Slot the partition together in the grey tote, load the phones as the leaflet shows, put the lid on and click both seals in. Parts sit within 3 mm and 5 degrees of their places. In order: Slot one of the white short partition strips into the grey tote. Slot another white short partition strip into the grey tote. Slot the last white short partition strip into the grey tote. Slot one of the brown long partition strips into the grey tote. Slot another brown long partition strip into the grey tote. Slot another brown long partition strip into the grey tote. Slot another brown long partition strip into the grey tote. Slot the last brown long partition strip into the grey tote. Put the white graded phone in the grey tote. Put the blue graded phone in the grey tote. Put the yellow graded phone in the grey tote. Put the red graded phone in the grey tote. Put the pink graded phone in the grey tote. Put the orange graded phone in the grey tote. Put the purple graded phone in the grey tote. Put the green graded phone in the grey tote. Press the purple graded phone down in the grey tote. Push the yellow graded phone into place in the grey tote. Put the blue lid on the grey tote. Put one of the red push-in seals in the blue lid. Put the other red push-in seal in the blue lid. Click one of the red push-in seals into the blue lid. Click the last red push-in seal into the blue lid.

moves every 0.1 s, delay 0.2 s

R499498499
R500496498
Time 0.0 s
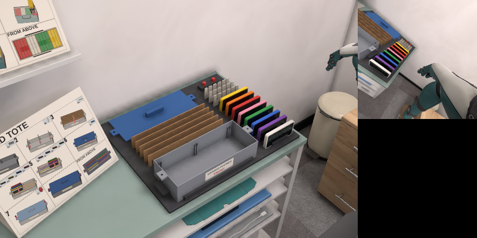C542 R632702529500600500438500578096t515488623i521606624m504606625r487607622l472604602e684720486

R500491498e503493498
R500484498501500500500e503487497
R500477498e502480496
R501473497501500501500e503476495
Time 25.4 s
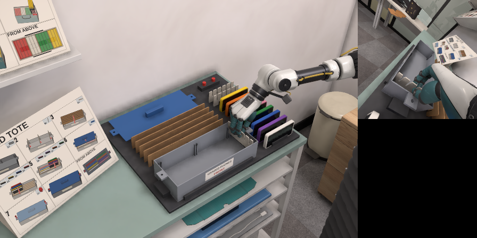C542 R550755517489599493420487441002t516540623i523557625m505557625r490543556l478542551e652700542

R497479520500514500500r500499501l500499501
R496489529500518500500t500500501i501501500m501501501r500500503
R495496531500520500500r500499504l500499504
R495498533500521500500i501502500m501501500r500499507l501499503
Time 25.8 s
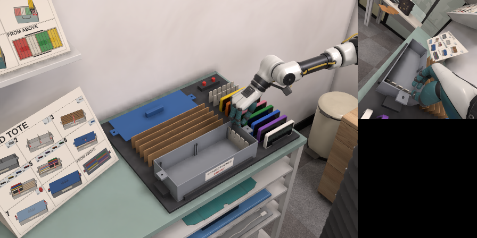C542 R549748523488599494414487451009t515534624i523557625m505557625r490542557l478541551e653690549

R495500533500522499500i500501500r500498506l501499506
R495500533500521499500m500501500
R495500533500521500500r500500502l501499504
R495499533500521500500r500500502l500500502
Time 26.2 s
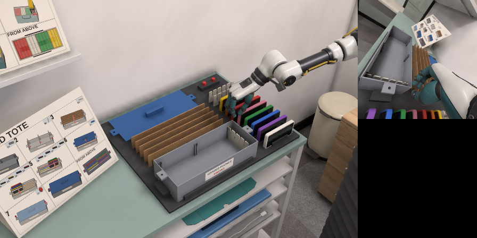C542 R547747536488599497404488477009t515534625i524559625m506558625r490541564l478539556e654684552

R495499533501522500500
R495499533501522500500l500500501
R495499533501521500500
R495499533500521500500
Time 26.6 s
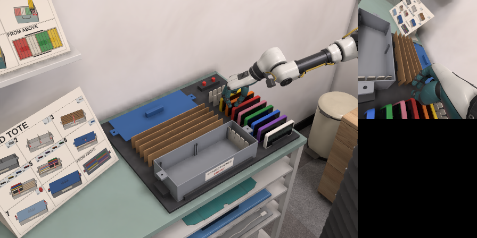C542 R545748549488599500401488505010t515534625i524559625m506559625r490540566l478539559e654685552

R495500533500521500500
R495500534500522499500
R495499533501522499500
R495498533501521499500
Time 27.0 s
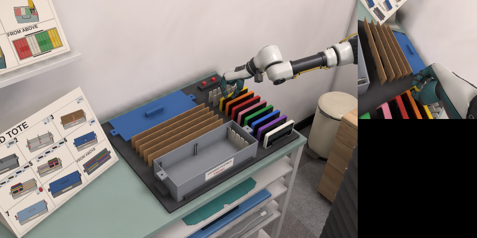C542 R543748565489599503407489535010t515534625i524559625m506559625r490540566l478539560e651691548

R495499533501521500500
R495499533500521500500
R495499533500521500500
R495501533501521500500
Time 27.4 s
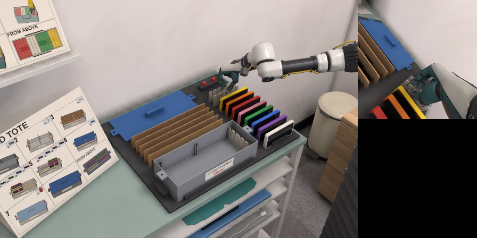C542 R542748576491599506419489557010t515534625i524559625m506559625r490540566l478539560e647696545

R496506531501520499500
R497512525501517499500
R498519516501511500500
R499518507501505500500
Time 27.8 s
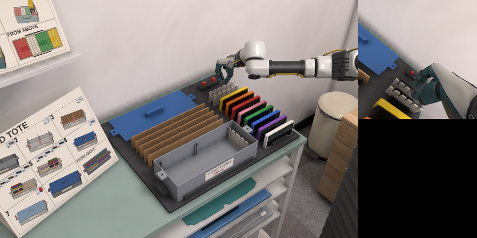C542 R540751590494600508439490579010t515534625i524559625m506559625r490540566l478539560e633702537

R500510501
R501501499
hold
hold
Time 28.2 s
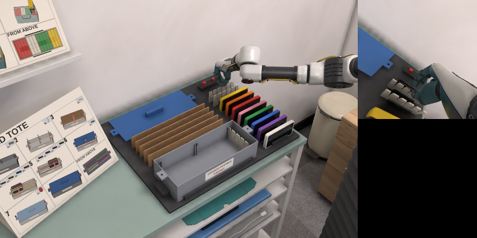C542 R539756592495599509443490581010t515534625i524559625m506559625r490540566l478539560e630704534

hold
hold
hold
R501497499
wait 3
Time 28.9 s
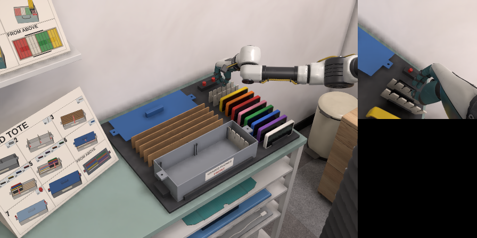C542 R539756592494599509443489581010t515534625i524559625m506559625r490540566l478539560e630704534

R501506499
R501514498
R501518498499501500500
R500515498
R500509499
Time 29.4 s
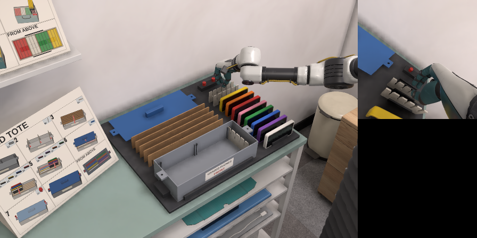C542 R540759592495599509443490581010t515534625i524559625m506559625r490540566l478539560e629704533

hold
hold
hold
Rt500506500i500495500m500495500
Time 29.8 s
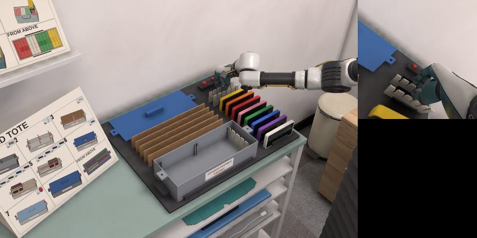C542 R539763592495600508443490582010t515534625i524559625m506559625r490540566l478539560e627706530

hold
Rt500506500i500495500m500495500
Rt500504500i500496500m500497500
Rt502517493i498492497m499492496r500500498l501500499
Rt505533483i496485493m499485491r500500497l501500497
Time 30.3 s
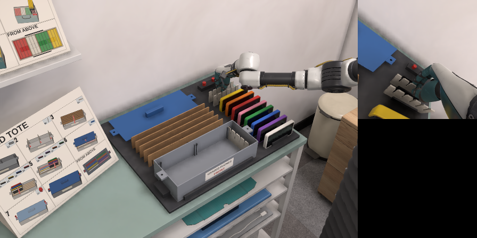C542 R539763592494600508443490582001t515539625i524555626m506555626r490540566l478539560e627706530

Rt507543472i495479488m498480486
Rt507541474r500500497l501500497
Ri496478488m500479487r500500497l501501497
hold
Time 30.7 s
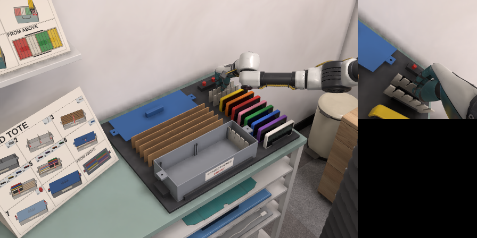C542 R539763592494600508443490582000t514542624i522553625m504553625r490540564l479539557e627706530

Rr500500497l500500498
Rt506540475l500500498
R501496499r500501497l500500498
R501484499
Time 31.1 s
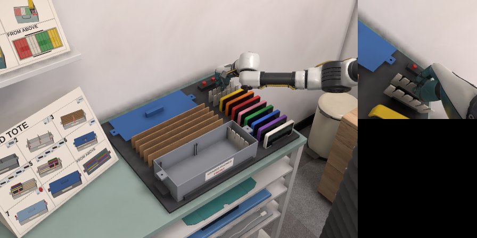C542 R539763592494600508443490582000t515542624i523553625m506554625r490540560l479540554e627706530

R501471499r500501498l500501498
R501457499
R501452497500499500500
R499450490500496500500r500501499l500501499
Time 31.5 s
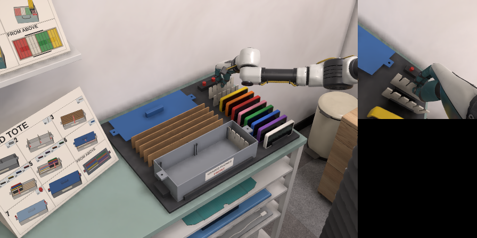C542 R539757592494599508443490582000t515542624i523553625m506554625r490541557l479540552e629704533

R496457480500492500500
R493471466500486500500
R491486454500482500500r499501499
R490496448500480500500
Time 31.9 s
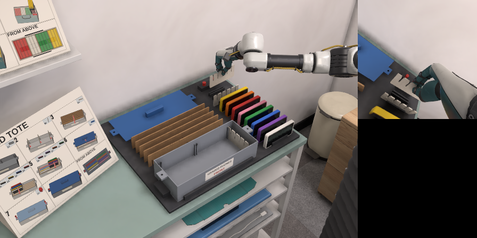C542 R538740588493599508438489578000t515542624i523553625m506554625r490542556l478541551e635698541

R489498447499479500500
R489498447499479500500
R489498447499479500500
R489498448500479500500
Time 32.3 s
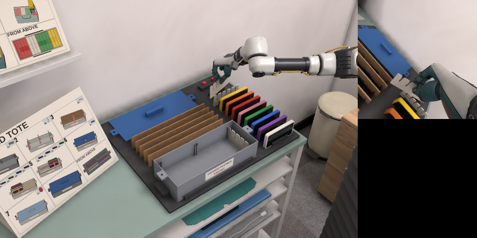C542 R534738568492599506420489559000t515542624i523553625m506554625r489543556l478542550e639699541

R489498447500479500500
R489498447500479500500
R489498447499479500500
R489498448499479500500
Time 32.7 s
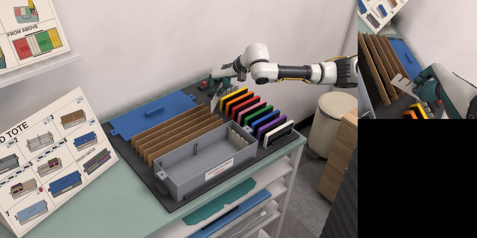C542 R530738548490599504407489534000t515542624i523553625m506554625r489543556l478542550e638705535

R489498448500479500500
R489497447500478500500
R489498447500479500500t505539476
R489497447499479500500
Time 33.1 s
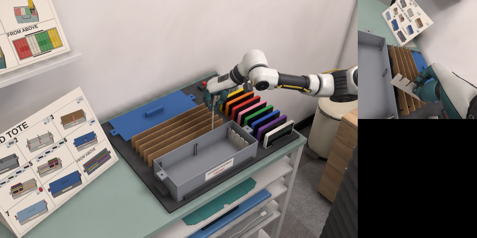C542 R526738529490599501401490507000t515542624i523553625m506554625r489543556l478542550e633712526

R489498447499479500500
R489498449500479500500
R490499451500480500500
R492505462500485500500
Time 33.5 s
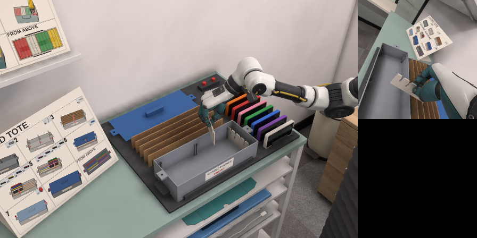C542 R521737508490599498403490479000t515542624i523553625m506554625r489543556l478542550e626717513

R495510475500490500500
R499509489
R501503496
hold
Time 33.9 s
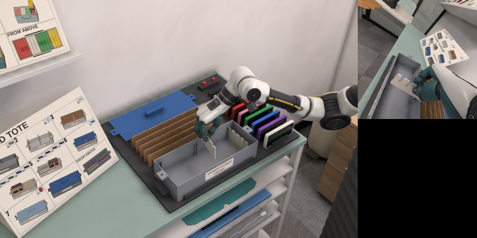C542 R518740495490599496408490461000t515542624i523553625m506554625r489543556l478542550e620719501

hold
R502499499499500501500
R503500499498500502500
R504502499498500502500
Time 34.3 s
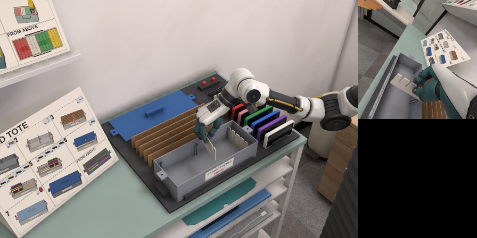C542 R518741495490599496408490461000t515542624i523553625m506554625r489543556l478542550e620719501

R503502499498500503500
R503505500
R502508500500499501500
R501508499500495500500
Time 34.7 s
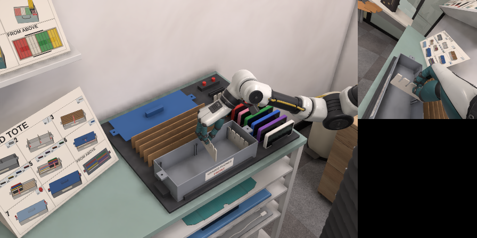C542 R519742495487599493409486462000t515542624i523553625m506554625r489543556l478542550e622720503

R500505499500491500500
R500502500500489500500
R501502500500489500500
R501502499500491500500
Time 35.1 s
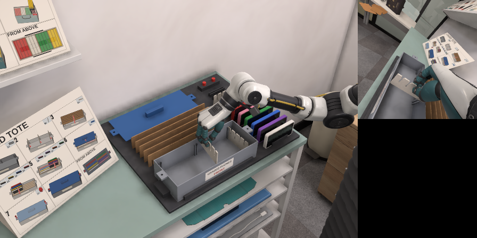C542 R519745495488599493412486455000t515542624i523553625m506554625r489543556l478542550e623720504

R501502499500492500500
hold
hold
hold
